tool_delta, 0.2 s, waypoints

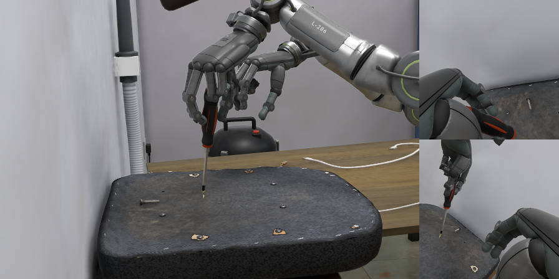R 84 298 1537, -33 87 -37, -78 -47 -42, 44, tips 18 24 148, 28 86 149, 8 86 149, -12 48 79, -26 47 71. L -10 260 1289, -8 100 -3, 82 8 57, 31, tips 17 -31 148, 28 -79 149, 8 -81 149, -12 -50 68, -26 -49 62. Camera 672, -1 23 97, 100 4 0

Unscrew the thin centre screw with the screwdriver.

R500500500500500500501t500500500m500501499r500500499l500500500 L506486497500501558504t501501500i500497500m500499500r501503505l500501504
